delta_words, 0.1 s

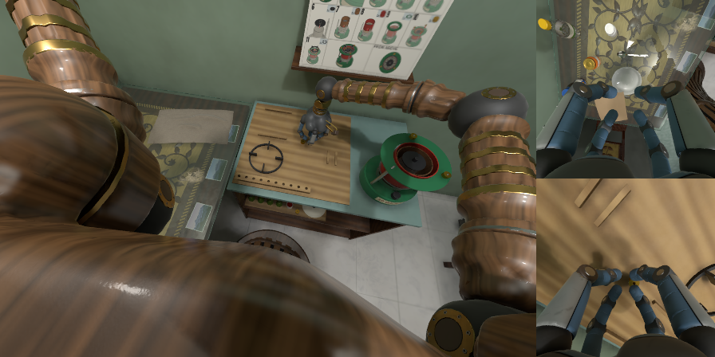R 215 738 572, 0 100 -1, -99 0 15, 27, tips 0 -24 179, 23 0 178, 0 23 179, -23 0 179. L -693 347 167, -1 100 0, 69 0 72, 50, tips 0 35 179, 35 0 178, 0 -34 179, -35 0 179. Base. Camera 1558, 0 91 42, 100 0 0

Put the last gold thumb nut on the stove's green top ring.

R left 10 down 3 away 2 ccw 8 close 1t500500500i500500500m500500500r500500500 L right 0 open 1t500500500i500500500m500500500r501500500 B500500500
